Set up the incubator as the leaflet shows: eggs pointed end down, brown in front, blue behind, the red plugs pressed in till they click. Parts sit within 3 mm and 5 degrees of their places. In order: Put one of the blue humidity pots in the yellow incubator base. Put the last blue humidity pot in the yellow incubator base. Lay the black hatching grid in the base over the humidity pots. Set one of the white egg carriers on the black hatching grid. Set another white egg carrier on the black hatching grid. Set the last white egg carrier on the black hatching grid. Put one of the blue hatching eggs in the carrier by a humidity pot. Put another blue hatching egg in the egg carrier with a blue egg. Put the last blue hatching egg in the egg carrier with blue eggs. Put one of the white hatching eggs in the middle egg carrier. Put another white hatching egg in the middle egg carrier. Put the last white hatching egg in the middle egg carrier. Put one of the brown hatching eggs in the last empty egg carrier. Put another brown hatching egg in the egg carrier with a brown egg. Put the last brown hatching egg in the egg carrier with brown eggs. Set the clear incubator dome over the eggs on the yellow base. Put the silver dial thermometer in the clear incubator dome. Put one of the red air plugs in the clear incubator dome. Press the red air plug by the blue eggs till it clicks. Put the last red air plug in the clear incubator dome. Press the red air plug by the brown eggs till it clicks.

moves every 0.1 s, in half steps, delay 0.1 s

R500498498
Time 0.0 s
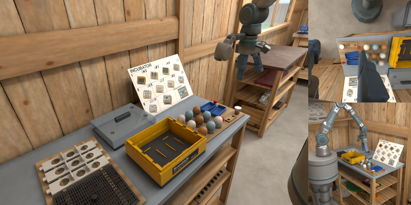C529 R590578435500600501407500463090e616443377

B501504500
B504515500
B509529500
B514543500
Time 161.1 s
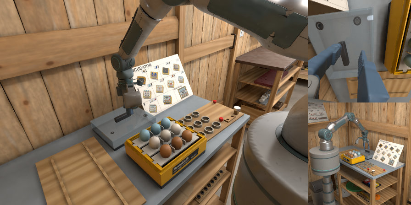C529 R463617433499600500537500407049e519491386

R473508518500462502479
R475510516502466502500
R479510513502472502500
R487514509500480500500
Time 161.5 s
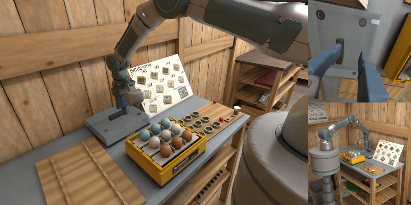C529 R457619437499600500560500420044e517498388

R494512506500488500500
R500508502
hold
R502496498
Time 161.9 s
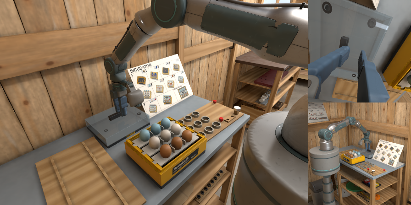C529 R454622439500600500568500427028e515503389

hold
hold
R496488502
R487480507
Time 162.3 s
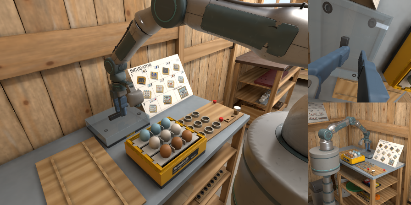C529 R454622439500600500568500427028e515503388

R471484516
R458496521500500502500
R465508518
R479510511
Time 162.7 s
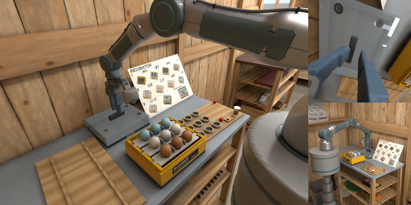C529 R447620442499600499568500427028e514509389

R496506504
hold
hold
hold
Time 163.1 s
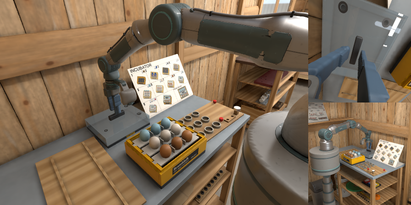C529 R446621443499600500568501427028e513514389

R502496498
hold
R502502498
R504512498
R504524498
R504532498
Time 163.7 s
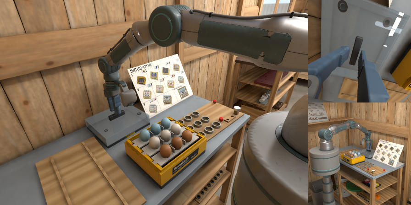C529 R446623443499600500568501427028e513515390

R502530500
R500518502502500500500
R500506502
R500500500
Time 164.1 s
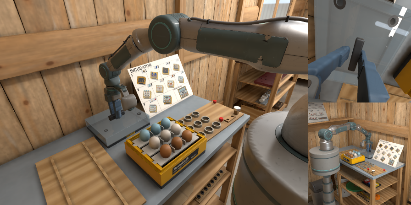C529 R445629444499600500568501427028e512521390

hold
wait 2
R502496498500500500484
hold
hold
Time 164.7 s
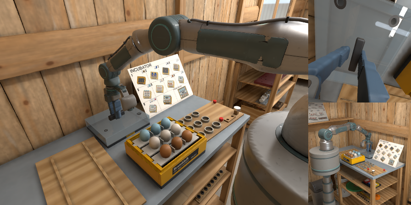C529 R445629444499600500568501427028e512522390

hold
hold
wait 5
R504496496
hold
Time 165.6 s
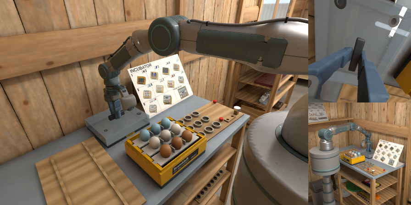C529 R445629444499600500568500427019e512522390

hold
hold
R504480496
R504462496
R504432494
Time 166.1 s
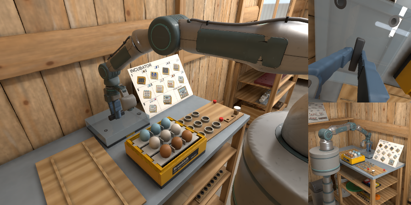C529 R445629444499600500568500427019e512521390

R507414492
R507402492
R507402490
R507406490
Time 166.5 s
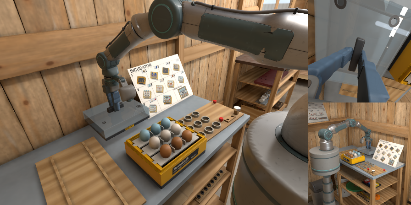C529 R446614443499600500568501427019e513508388

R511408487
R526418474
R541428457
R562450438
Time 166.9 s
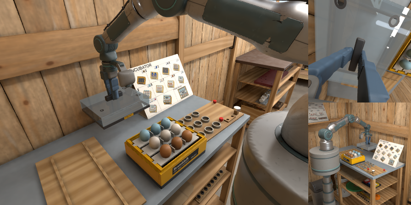C529 R447597440499600500568501427019e517493385

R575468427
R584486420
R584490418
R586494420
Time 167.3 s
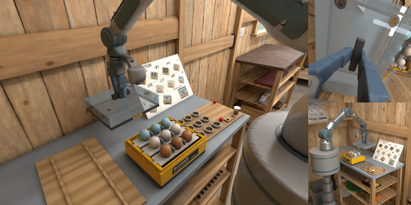C529 R461591426498600501568502427019e524473377

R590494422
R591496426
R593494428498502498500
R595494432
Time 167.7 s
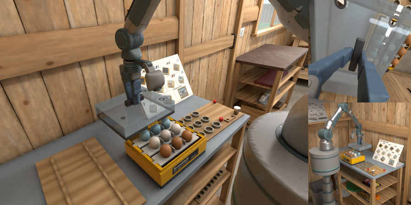C529 R478591411498600501568502427019e533459370

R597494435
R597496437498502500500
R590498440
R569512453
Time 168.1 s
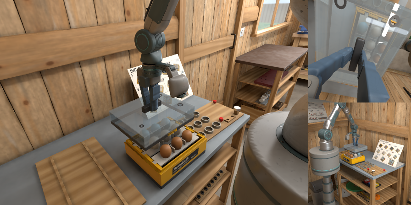C529 R496591397498600500567501426019e541449363

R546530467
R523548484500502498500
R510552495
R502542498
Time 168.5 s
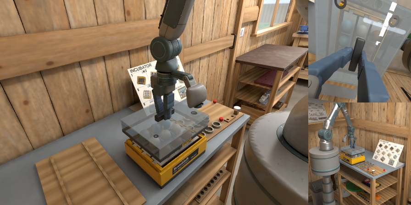C529 R506597390499600500566501425019e542449363

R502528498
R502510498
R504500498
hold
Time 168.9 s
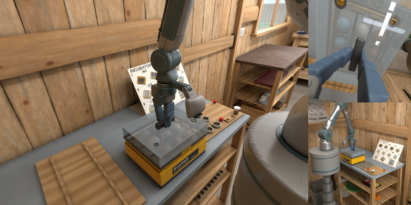C529 R506605390499600500566501425019e538453366

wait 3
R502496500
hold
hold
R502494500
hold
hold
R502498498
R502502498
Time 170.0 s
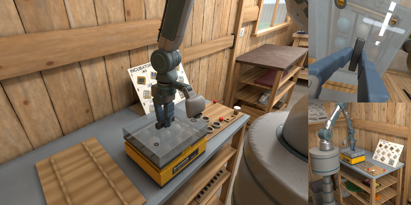C529 R506605391499600500566501425019e538454367

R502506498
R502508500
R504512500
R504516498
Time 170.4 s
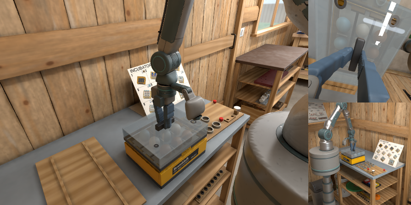C529 R506607390499600500566501425019e536455367

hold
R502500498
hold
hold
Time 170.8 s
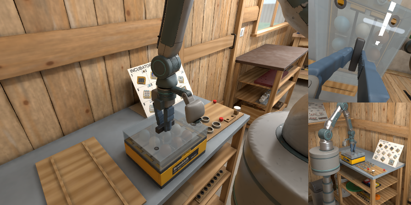C529 R506609390499600500566501425019e535457369

R502498498500500500510
R502498498500500500508
hold
hold
hold
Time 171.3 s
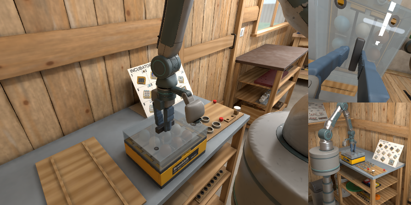C529 R506609390499600500566501425027e535457369

R504498498
hold
hold
R504496498
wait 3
R502484500
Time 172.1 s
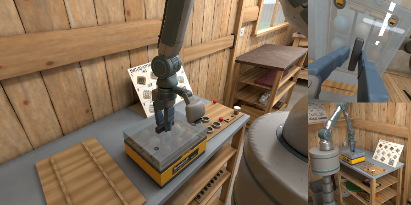C529 R506609390499600500566501425027e535457369

R506466500
R519450509
R539448521
R561466540
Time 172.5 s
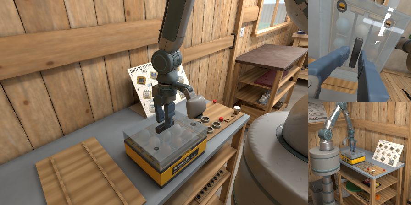C529 R507604391499600500566501425027e539453367

R580490554
R590512560
R594520561
R594526559
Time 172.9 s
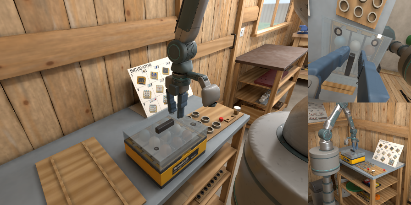C529 R521601401499600500566501425027e549450372

R594526561
R594528561
R594526563
R594526563
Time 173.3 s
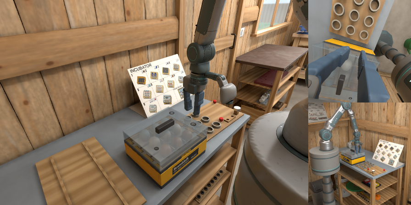C529 R540606413499600500566501425027e558453383

R594526563
R594528561
R592528561
R592528561
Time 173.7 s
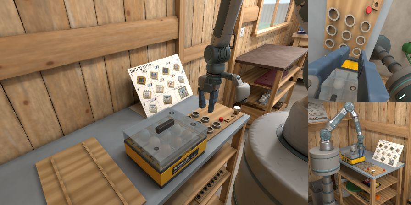C529 R559612425499600500566501425027e569458394

R592528563
R592526563
R592526563
R592526563
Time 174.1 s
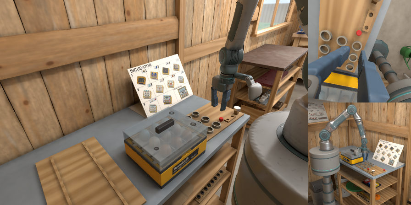C529 R577618438499600500566501425027e582465403

R592528561
R592528561
R588528560500500498516
R580526554
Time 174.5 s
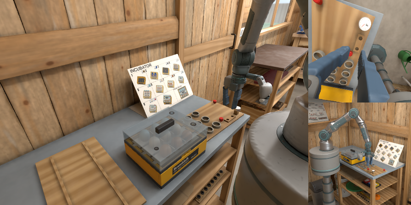C529 R596623450499600500566501425027e595473409

R567524545
R546520529
R525516516
R508508505
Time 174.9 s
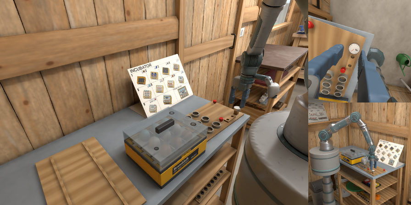C529 R610629459499600499566500425043e604481414

hold
hold
hold
hold
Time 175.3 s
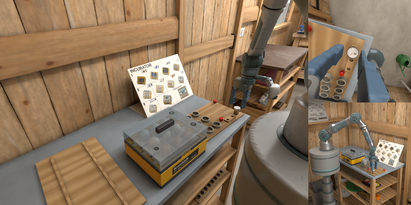C529 R612630460500600500566500425043e605483414

hold
R496498496
hold
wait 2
R498510496
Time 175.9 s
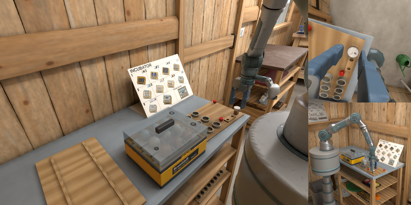C529 R611630460500600500566500425043e605482414

R496522494
R494528496
R494520500502500500500
R496510500
